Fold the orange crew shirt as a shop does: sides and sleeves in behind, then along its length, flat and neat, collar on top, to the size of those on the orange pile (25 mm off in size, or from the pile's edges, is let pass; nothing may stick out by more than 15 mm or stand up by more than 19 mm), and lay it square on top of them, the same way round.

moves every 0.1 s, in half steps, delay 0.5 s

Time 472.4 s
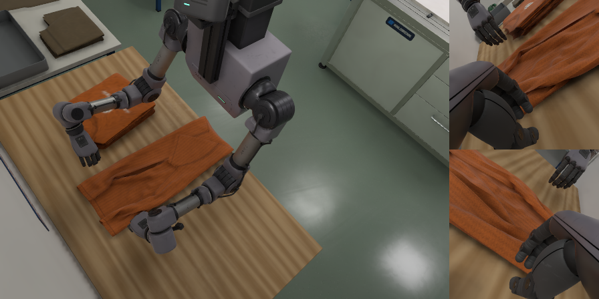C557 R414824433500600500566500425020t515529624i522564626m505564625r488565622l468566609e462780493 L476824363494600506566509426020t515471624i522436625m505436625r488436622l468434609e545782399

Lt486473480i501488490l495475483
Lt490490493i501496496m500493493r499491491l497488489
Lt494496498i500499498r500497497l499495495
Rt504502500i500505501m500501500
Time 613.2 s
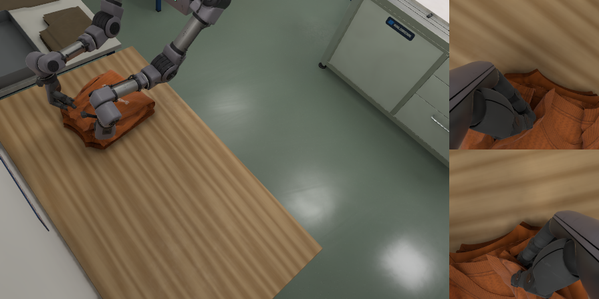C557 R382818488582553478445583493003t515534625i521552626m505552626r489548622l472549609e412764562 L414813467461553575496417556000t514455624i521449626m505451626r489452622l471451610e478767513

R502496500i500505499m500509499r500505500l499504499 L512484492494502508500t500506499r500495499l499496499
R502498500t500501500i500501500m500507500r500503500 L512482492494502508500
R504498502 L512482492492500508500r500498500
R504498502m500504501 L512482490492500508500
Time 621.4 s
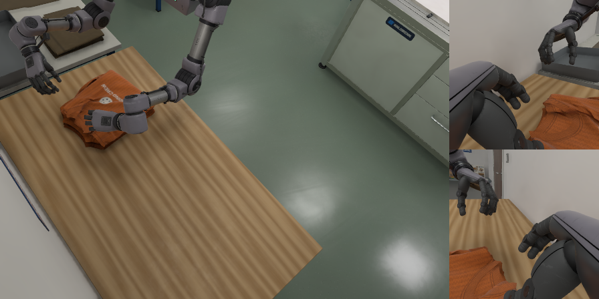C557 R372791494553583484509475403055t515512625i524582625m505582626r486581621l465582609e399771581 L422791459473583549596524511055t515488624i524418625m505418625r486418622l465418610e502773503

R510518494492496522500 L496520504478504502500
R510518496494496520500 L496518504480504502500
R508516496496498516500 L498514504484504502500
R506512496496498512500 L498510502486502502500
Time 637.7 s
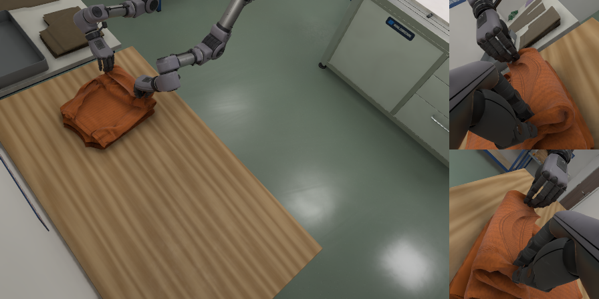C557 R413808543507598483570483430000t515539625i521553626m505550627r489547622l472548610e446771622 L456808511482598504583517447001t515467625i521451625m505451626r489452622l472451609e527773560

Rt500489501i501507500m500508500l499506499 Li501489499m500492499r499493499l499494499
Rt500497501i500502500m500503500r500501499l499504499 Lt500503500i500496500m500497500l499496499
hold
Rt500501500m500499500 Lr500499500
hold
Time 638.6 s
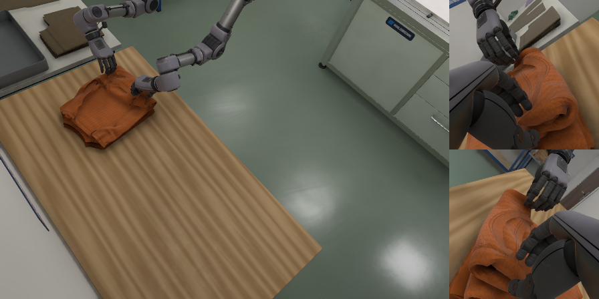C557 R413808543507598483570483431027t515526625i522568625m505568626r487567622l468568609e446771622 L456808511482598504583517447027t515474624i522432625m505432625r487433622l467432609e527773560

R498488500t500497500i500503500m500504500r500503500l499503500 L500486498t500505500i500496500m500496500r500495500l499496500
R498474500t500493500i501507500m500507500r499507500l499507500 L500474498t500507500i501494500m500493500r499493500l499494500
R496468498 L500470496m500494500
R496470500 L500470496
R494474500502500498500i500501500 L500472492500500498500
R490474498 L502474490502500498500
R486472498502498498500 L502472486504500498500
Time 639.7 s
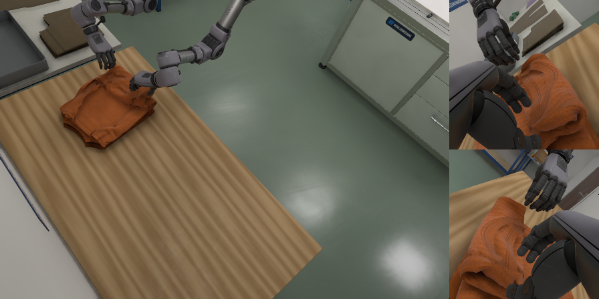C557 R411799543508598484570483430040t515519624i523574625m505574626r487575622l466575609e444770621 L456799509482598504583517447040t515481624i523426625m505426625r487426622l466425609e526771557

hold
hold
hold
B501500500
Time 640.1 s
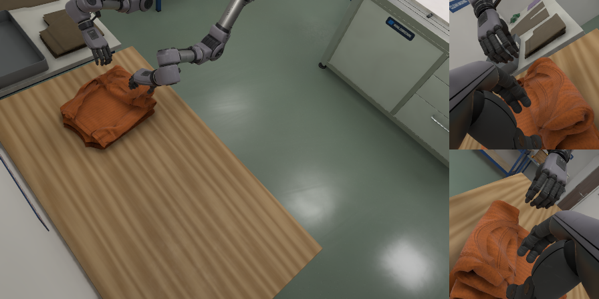C557 R408793543509599486570483430040t515519624i523574625m505574626r487575622l466575609e440767619 L457793506484599506583517446040t515481624i523426625m505426625r487426622l466425609e525769553

B508500500
L500500500 B519500500
B533500500
B545500500
B554500500
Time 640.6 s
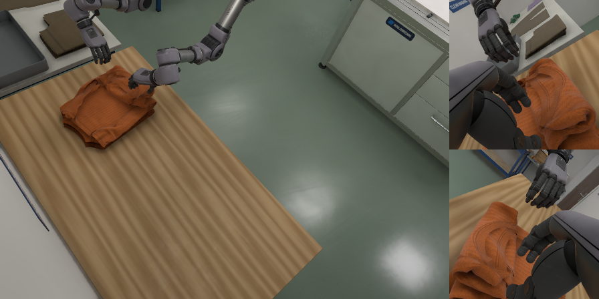C557 R408793543510599486570483430040t515519624i523574625m505574626r487575622l466575609e439767619 L457793506484599506583517446040t515481624i523426625m505426625r487426622l466425609e525768552

B559500500
B561500500
B560500499
B555500499
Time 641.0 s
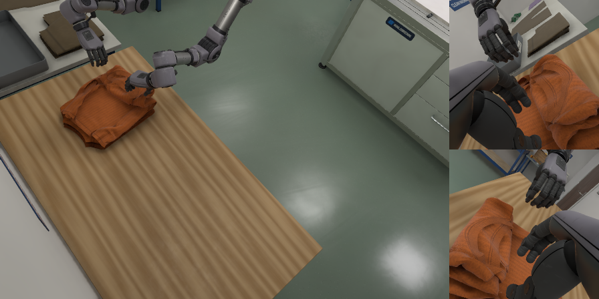C557 R402793535510599486570483430040t515519624i523574625m505574626r487575622l466575609e431767609 L451793499484599506583517446040t515481624i523426625m505426625r487426622l466425609e516769542

B548500500
B536500500
B524500500
B509500500
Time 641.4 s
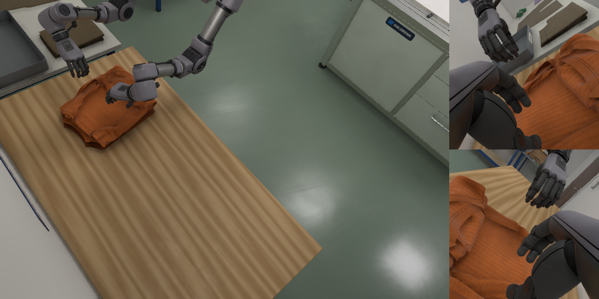C557 R385793515510599486570483430040t515519624i523574625m505574626r487575622l466575609e415767589 L434793478484599506583517446040t515481624i523426625m505426625r487426622l466425609e500768522

hold
hold
hold
hold
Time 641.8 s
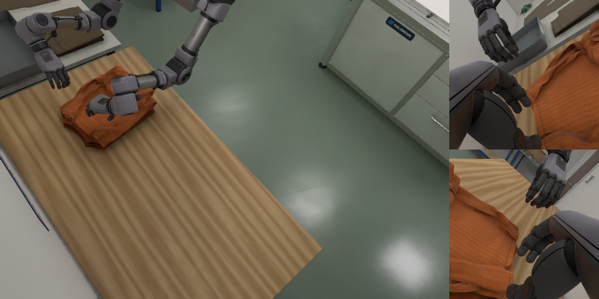C557 R372792500510599486570483430040t515519624i523574625m505574626r487575622l466575609e404767575 L421793463484599506583517446040t515481624i523426625m505426625r487426622l466425609e489768509

hold
hold
L494518504498502498500t500498500i500502500m500502500r500502500l500501500
L488536508494504496500t500495500
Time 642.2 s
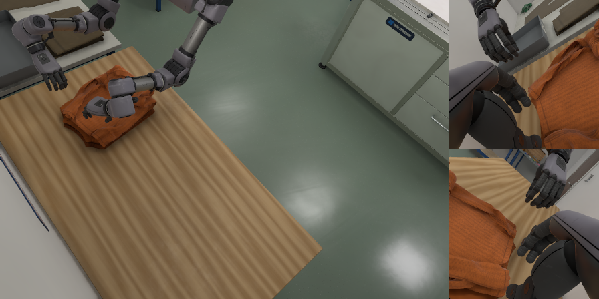C557 R373793500510599486570483430040t515519624i523574625m505574626r487575622l466575609e404767575 L421793463484599506583517446040t515481624i523426625m505426625r487426622l466425609e489769509

L486542510494504494500t500499500i500500501m500501500
L486544510494504494500t500498500i500501500m500501500
L486542510492504494500t500501500i500501500
L486542510492504494500i500501500
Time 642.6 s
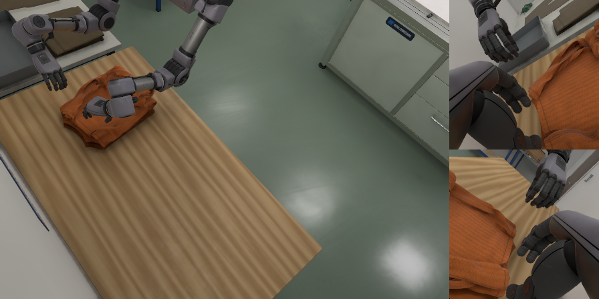C557 R372793499510599486570483430040t515519624i523574625m505574626r487575622l466575609e404767575 L421793463484599506583516446040t515481624i523426625m505426625r487426622l466425609e489769509

L486542510494504496500
L488540508494504496500
L494532506
L496524502
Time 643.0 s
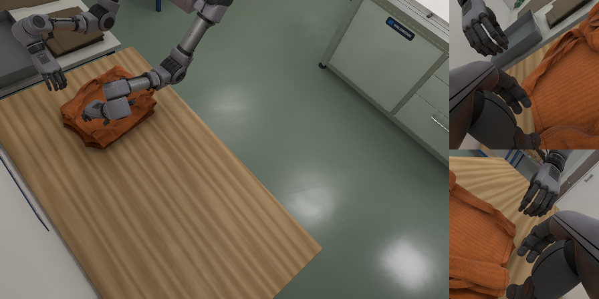C557 R372793499510599486570483430040t515519624i523574625m505574626r487575622l466575609e404767575 L418803465488599502581511443036t515478624i523428625m505427625r487427622l466426609e485768513

L500524500498500500500
L500526498
L500524502
L500520500
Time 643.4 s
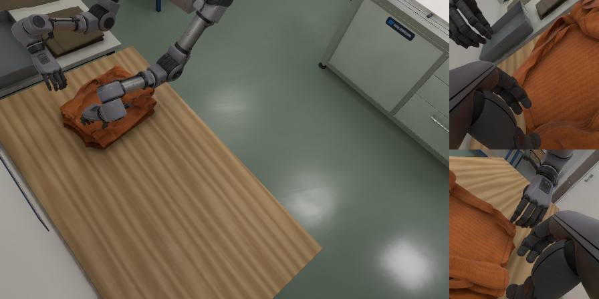C557 R372793499510599486570483430040t515519624i523574625m505574626r487575622l466575609e404767575 L416812467492600498580505440036t515479624i523428626m505428625r487427622l466426609e482768516

hold
hold
L500500500
hold
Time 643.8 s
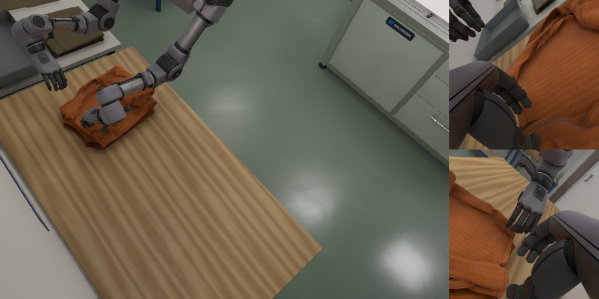C557 R372793499510599486570483430040t515519624i523574625m505574626r487575622l466575609e404767575 L415817467492600497580505440036t515479624i523428626m505428625r487427622l466426609e482768516

hold
hold
L500506500
L500512502
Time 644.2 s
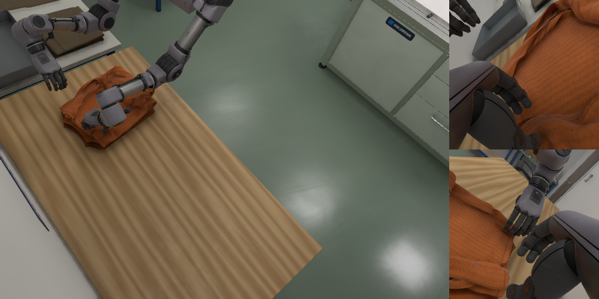C557 R372793499510599486570483430040t515519624i523574625m505574626r487575622l466575609e404767575 L415819467492600497580505440036t515479624i523428626m505428625r487427622l466426609e482768516

L502516502
L502514502
L502510500
hold
L500500500
hold
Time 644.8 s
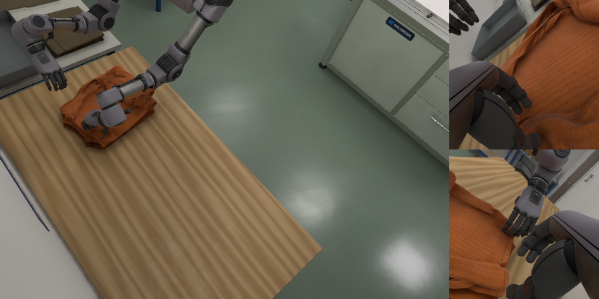C557 R372793499510599486570483430040t515519624i523574625m505574626r487575622l466575609e404767575 L415820467492600497580505440036t515479624i523428626m505428625r487427622l466426609e482768516

hold
hold
Lt500498501i500504500m500503500r500504500l501504500
Lt500497501i499506500m500505500r500505500l501505500
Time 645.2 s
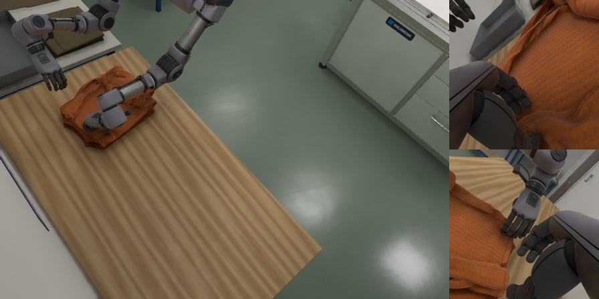C557 R372793499510599486570483430040t515519624i523574625m505574626r487575622l466575609e404767575 L416823467492600497580505440036t515479624i523428626m505428625r487427622l466426609e483769516

Lt500496500i499506500m500505500r500505500l501505500
Lt500495500i499506500m500505500r500505500l501505500
Lt500495500i499506500m500505500r500505500l501505500
Lt500496500i499506500m500505500r500505500
Lt500495500i499506500m500505500r500506500l501504500
Lt500495500i499507500m500505500r500506500l501504500
Lt500495500i499507500m500505500r501506500
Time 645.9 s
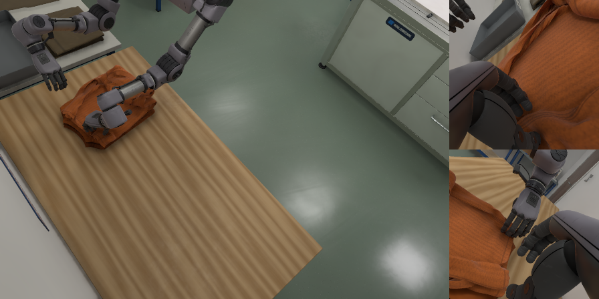C557 R372793499510599486570483430040t515519624i523574625m505574626r487575622l466575609e404767575 L416823467492600497580505440027t515476624i522434626m505433625r487433622l467431609e483769516

Lt500495500i499507499m500505500r501506500l501504500
Lt500494500i499507499m500505500r501506500
Lt500494500i499507499m500505500r501506500l501504500
Lt500493500m500505500r501506500l501504500
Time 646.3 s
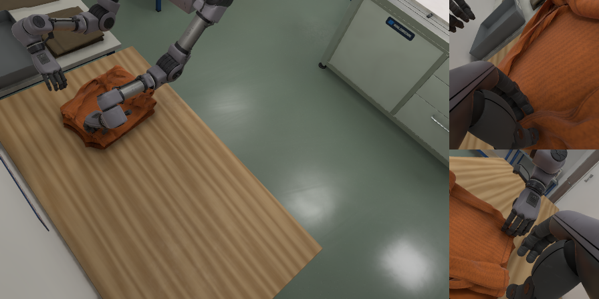C557 R372793499510599486570483430040t515519624i523574625m505574626r487575622l466575609e404767575 L416823467492600497580505440015t515470625i521441626m505439625r488439622l469437609e483769516

Lt501492500m500506500r500506499
Lt501490499m500506500l501504500
Lt502490497m500503499l501505500
Lt503478492i499512496m500507496l501507500
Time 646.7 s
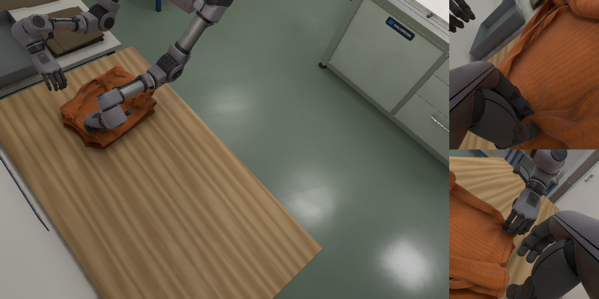C557 R372793499510599486570483430040t515519624i523574625m505574626r487575622l466575609e404767575 L416822467492600497580505440003t515465625i521449626m505445626r489447622l469441609e483769516

Lt504468486i499518492m500510494
Lt505464484i498519491m500511494
hold
hold
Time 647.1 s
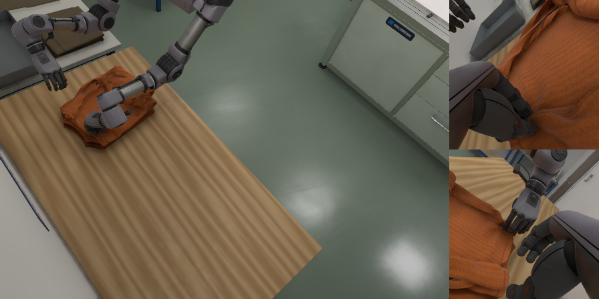C557 R372793499510599486570483430040t515519624i523574625m505574626r487575622l466575609e404767575 L416822467492600497580505440000t514463626i521449626m505449627r489453621l470446609e483769516

hold
hold
hold
hold
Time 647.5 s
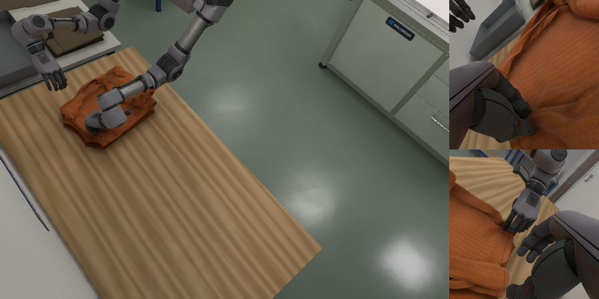C557 R372793499510599486570483430040t515519624i523574625m505574626r487575622l466575609e404767575 L416822467492600497580505440000t514461626i521449626m505449626r489453621l472452609e483769516

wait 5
L498494500
L496488500
L494484500
L494482500
L496482500
L496480500
L494482500
L496486500
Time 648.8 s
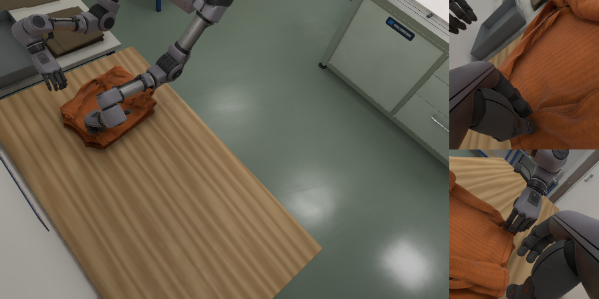C557 R372793499510599486570483430040t515519624i523574625m505574626r487575622l466575609e404767575 L415820467492600497580505440000t514461626i521449626m505449626r489453621l472452609e482768516

L498492500
hold
hold
hold
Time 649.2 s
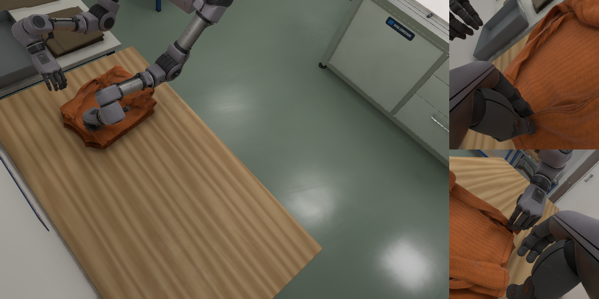C557 R372793499510599486570483430040t515519624i523574625m505574626r487575622l466575609e404767575 L414816467492600497580505440000t514461626i521449626m505449626r489453621l472452609e481768516

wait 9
L502496498
L504490498502500498500
L506484496504500498500
L506480496504500498500
L506480496504500496500
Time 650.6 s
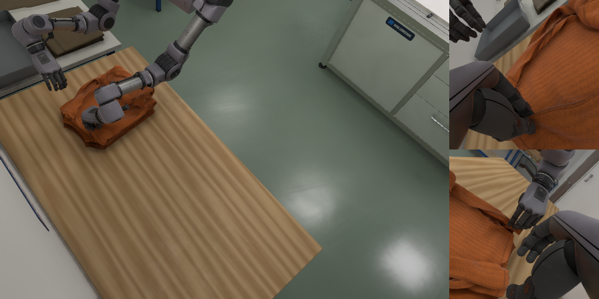C557 R372793499510599486570483430040t515519624i523574625m505574626r487575622l466575609e404767575 L414815467492600497580505440000t514461626i521449626m505449626r489453621l472452609e481768516

L506480496504500496500
L506480496504500498500
L508480496504500498500
L506482496
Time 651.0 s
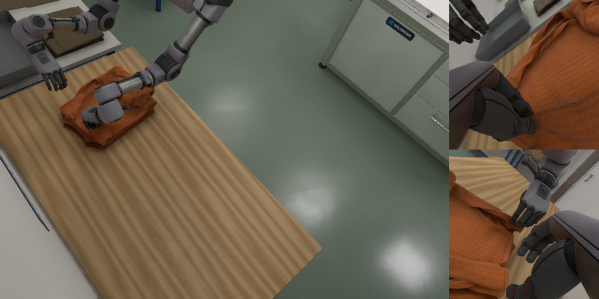C557 R372793499510599486570483430040t515519624i523574625m505574626r487575622l466575609e404767575 L415812466493600499580505440000t514461626i521449626m505449626r489453621l472452609e481767515

L504486496502500498500
hold
L500498500
hold
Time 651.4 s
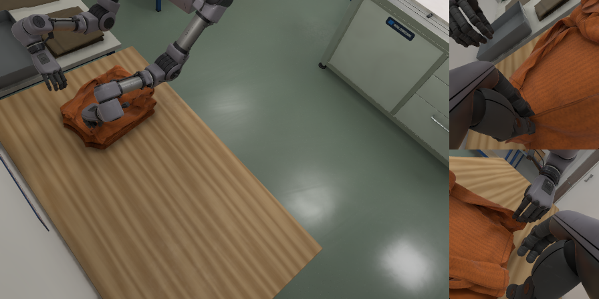C557 R372793499510599486570483430040t515519624i523574625m505574626r487575622l466575609e404767575 L416808466495600502580505440000t514461626i521449626m505449626r489453621l472452609e481766513

hold
hold
hold
hold
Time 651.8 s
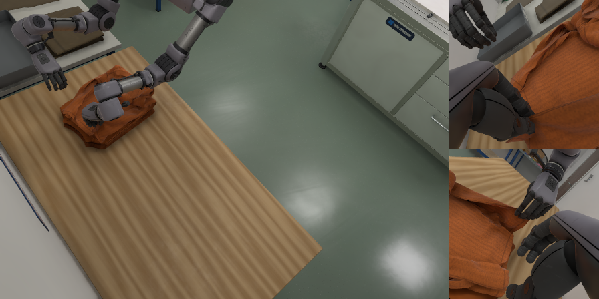C557 R372793499510599486570483430040t515519624i523574625m505574626r487575622l466575609e404767575 L417806465496600503580505440000t514461626i521449626m505449626r489453621l472452609e481766512

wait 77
L506496498504500498500
L514492496508500498500
L520490492510500496500
L524488490510500496500
L524486490512498494500
L524488492514498494500
L524488492514500496500
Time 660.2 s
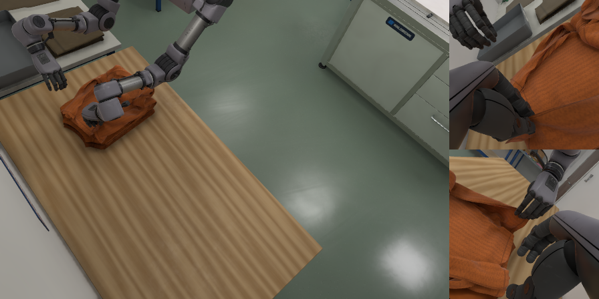C557 R372793499510599486570483430040t515519624i523574625m505574626r487575622l466575609e404767575 L418805465497600505580505440000t514461626i521449626m505449626r489453621l472452609e482766511

L524488492512498496500
L520490494510498496500
L516492494508500496500
L508494496
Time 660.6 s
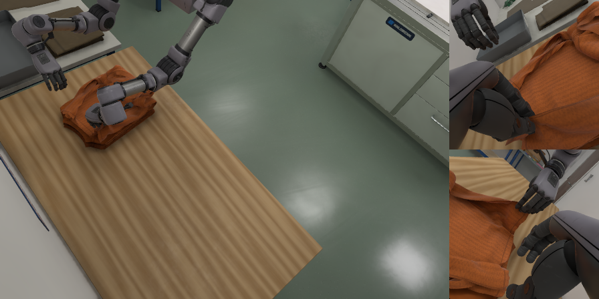C557 R372793499510599486570483430040t515519624i523574625m505574626r487575622l466575609e404767575 L423803464501599513581507441000t514461626i521449626m505449626r489453621l472452609e484764506

L502498498502500500500
hold
hold
L500500500
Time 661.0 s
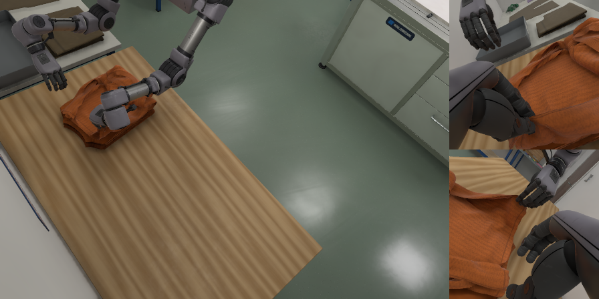C557 R372793499510599486570483430040t515519624i523574625m505574626r487575622l466575609e404767575 L428800462504598521581509443000t514461626i521449626m505449626r489453621l472452609e487763502

hold
hold
L496510498496500502500
L494518494492500504500
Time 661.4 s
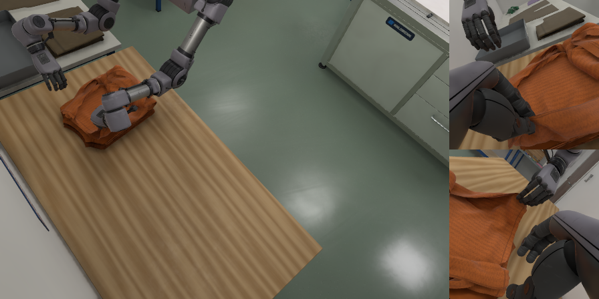C557 R372793499510599486570483430040t515519624i523574625m505574626r487575622l466575609e404767575 L429800462504597523581510443000t514461626i521449626m505449626r489453621l472452609e487763501

L492522494492500504500
L492522494492502504500
L492522494492502504500
L490522494490500504500
L486516500488500506500
L482512508488500508500
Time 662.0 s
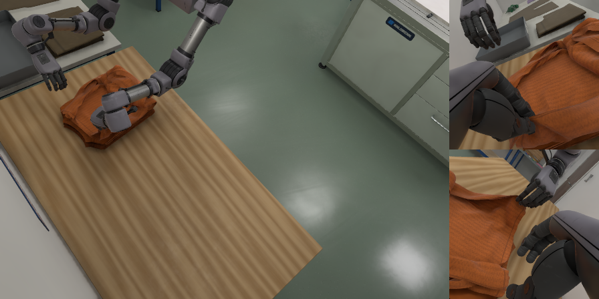C557 R372793499510599486570483430040t515519624i523574625m505574626r487575622l466575609e404767575 L428802461502598519581509442000t514461626i521449626m505449626r489453621l472452609e487764502

L478510512486500508500
L478510514486500508500
L478508512486500510500
L478510512486500510500
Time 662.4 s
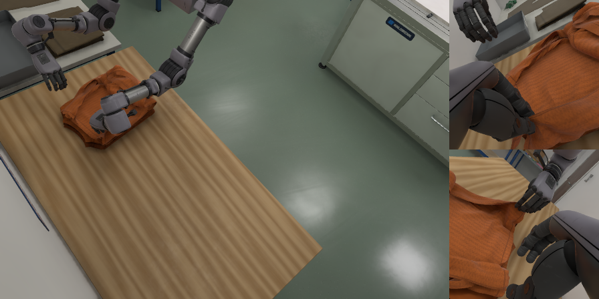C557 R372793499510599486570483430040t515519624i523574625m505574626r487575622l466575609e404767575 L426807460499599513581508441000t514461626i521449626m505449626r489453621l472452609e486764504

L478508512486500508500
L480510510486500508500
L480510510488500508500
L484510512490498506500
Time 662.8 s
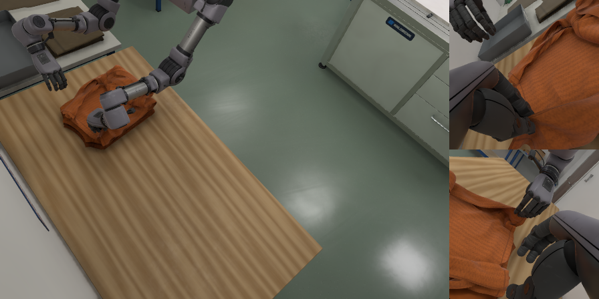C557 R372793499510599486570483430040t515519624i523574625m505574626r487575622l466575609e404767575 L421810462493600503580507440000t514461626i521449626m505449626r489453621l472452609e485767510

L482512512490498508500
L480516514488500510500
L478518516486500510500
L478516516486498510500
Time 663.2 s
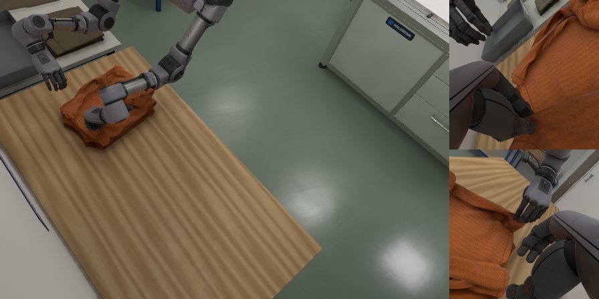C557 R372793499510599486570483430040t515519624i523574625m505574626r487575622l466575609e404767575 L416811464487599493580507440000t514461626i521449626m505449626r489453621l472452609e484769515

L482514514488498508500
L486510510492500506500
L492504504496500504500
hold
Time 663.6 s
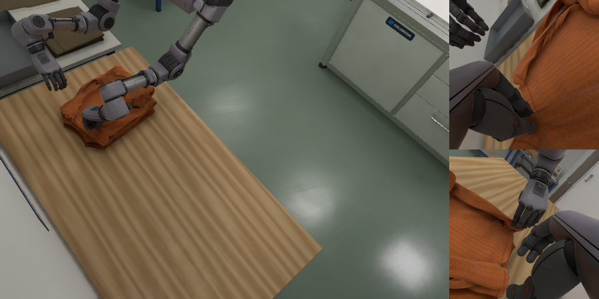C557 R372793499510599486570483430040t515519624i523574625m505574626r487575622l466575609e404767575 L411814466480597484580506440000t514461626i521449626m505449626r489453621l472452609e483772523

L500500502
hold
hold
hold
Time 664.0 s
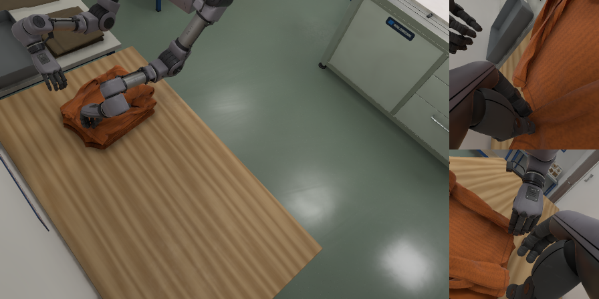C557 R372793499510599486570483430040t515519624i523574625m505574626r487575622l466575609e404767575 L408817469475594477580506440000t514461626i521449626m505449626r489453621l472452609e483773528

L498506502502500498500
L498510504506500496500
L496514506508500496500
L496516504508502496500
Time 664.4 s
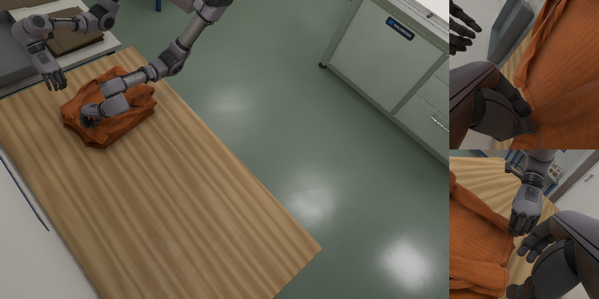C557 R372793499510599486570483430040t515519624i523574625m505574626r487575622l466575609e404767575 L407817469475594477580507440000t514461626i521449626m505449626r489453621l472452609e483773528

L496516506508502498500
L496512504506500498500
L498506502
hold
hold
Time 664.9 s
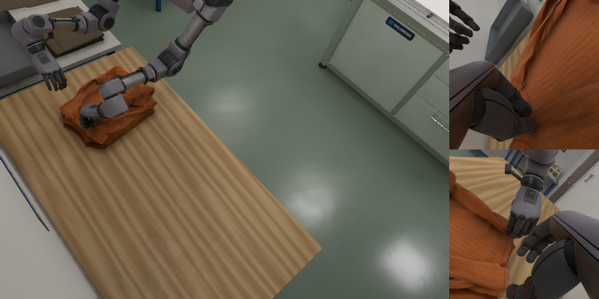C557 R372793499510599486570483430040t515519624i523574625m505574626r487575622l466575609e404767575 L407820470477595481580507440000t514461626i521449626m505449626r489453621l472452609e482772526

hold
L496500504t505470487i499516493m500508495r500498501l500498501
L494498506t503486494i500504498m500499498r499491501l499495501
L494498506t502506498i501487501m500487500r499484501l497486501
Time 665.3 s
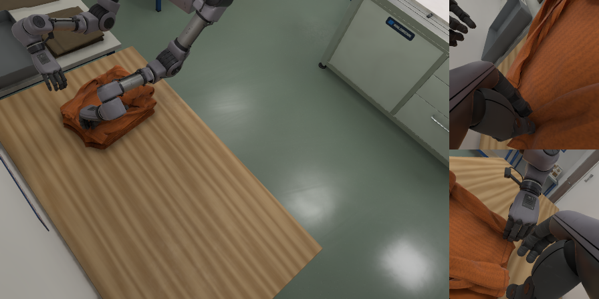C557 R372793499510599486570483430040t515519624i523574625m505574626r487575622l466575609e404767575 L406822471478596484580508440000t514461626i521449626m505449626r489453621l472452609e481771525

L494498504t501513499i501484500m500487499r498482500l497485500
L494500504t501516499i502481500m500486499r499488500l497487500
L494498504t500511501i501492499m500493500r499493500l499495499
L496498502t500503500i500499499m500497500l499496499
L498498500
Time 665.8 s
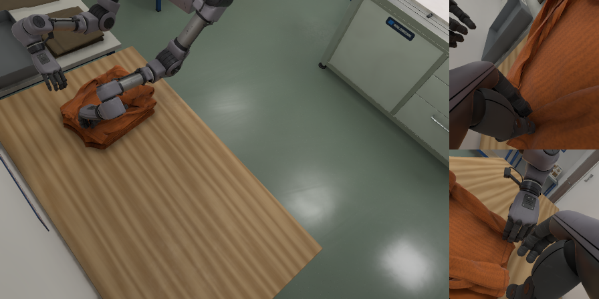C557 R372793499510599486570483430040t515519624i523574625m505574626r487575622l466575609e404767575 L406822472478596484580508440000t514461625i521447626m505446626r489448622l471449610e481771526

L498488500502500498500t500499500m500501500
L496478502506500496500
L496472502506502496500
L498472502506502496500
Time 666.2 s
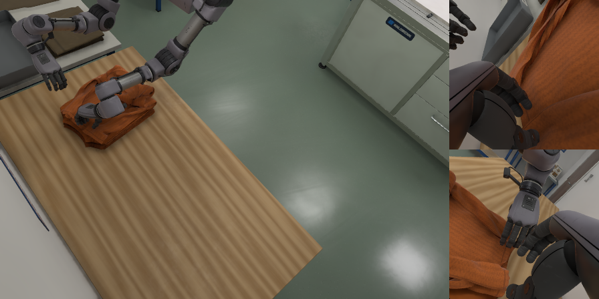C557 R372793499510599486570483430040t515519624i523574625m505574626r487575622l466575609e404767575 L404821473478596484580508440028t515475624i522431625m505432625r487432622l468434609e480771527

L504474496506500496500
L512474490508498498500
L522470484510498498500
L526464482510498498500
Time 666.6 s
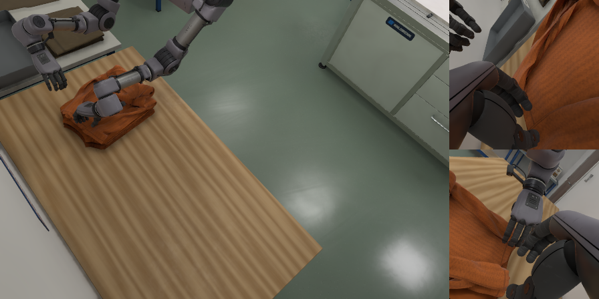C557 R372793499510599486570483430040t515519624i523574625m505574626r487575622l466575609e404767575 L404818473480597487580508440027t515474624i522432625m505432625r487432622l468432609e479770526

L526460480510498498500
L528458480512498496500
L528458480512498496500
L526462482512498498500
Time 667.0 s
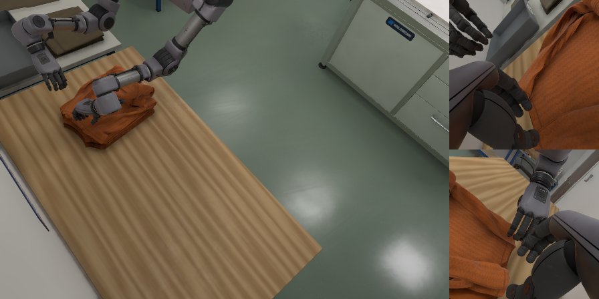C557 R372793499510599486570483430040t515519624i523574625m505574626r487575622l466575609e404767575 L406811471482598493580510441026t515474624i522432625m505433625r487432622l468432609e479769522

L522468484510498498500
L518474486508498498500
L508486494
L502496498
